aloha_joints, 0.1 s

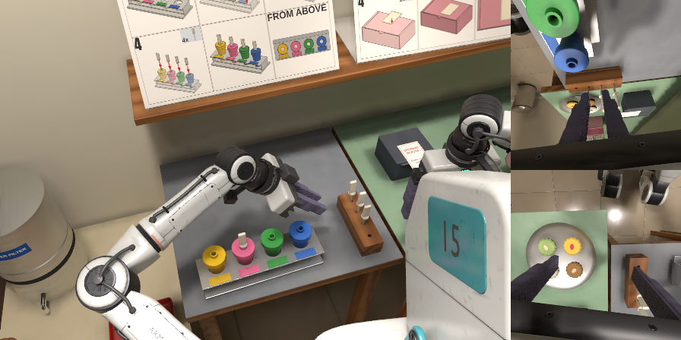R joints 122 40 -96 99 -63 101 -119, 422 -177 170, 0 0 -100, 0 100 0, 128. L joints 104 50 -89 102 121 -62 -28, 485 70 145, 13 -66 -74, 98 20 -1, 22. Torso joints 207. Base. Camera -87 225 932, 66 -2 -75, -9 -99 -5
[1.812, 0.871, -1.553, 1.781, 2.106, -1.074, -0.496, 0.17, 2.133, 0.695, -1.671, 1.734, -1.102, 1.758, -2.080, 1.00, 0.207, 0.000, 0.000, 0.000]

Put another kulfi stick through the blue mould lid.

[1.796, 0.747, -1.569, 1.708, 2.092, -0.992, -0.485, 0.17, 2.133, 0.696, -1.670, 1.733, -1.100, 1.758, -2.080, 1.00, 0.207, 0.000, 0.000, 0.000]
